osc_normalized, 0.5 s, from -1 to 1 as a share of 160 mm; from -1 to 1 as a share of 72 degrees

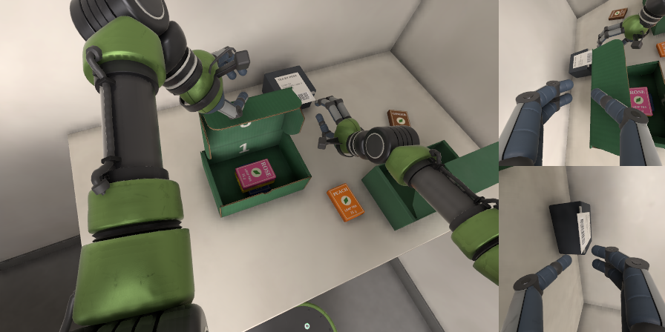R 672 -241 90, 97 6 -25, 25 2 97, 29, tips 0 -24 145, 12 23 147, -12 22 146. L 646 6 274, 43 -66 -62, -84 -3 -55, 26, tips 0 22 146, 12 -21 146, -12 -21 146. Base. Camera 304 125 636, 43 -20 -88, -32 -95 6

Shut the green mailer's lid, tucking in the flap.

[0.000, -0.001, 0.000, 0.000, 0.000, 0.000, 0.53, 0.000, 0.000, 0.000, 0.000, 0.000, 0.000, 0.000, 0.000, 0.000, -0.023, 0.005, -0.369, 0.000, 0.001, 0.014, 0.59, 0.000, 0.000, 0.000, 0.000, 0.000, 0.000, 0.000, 0.000, 0.000, 0.000, 0.000, 0.000]
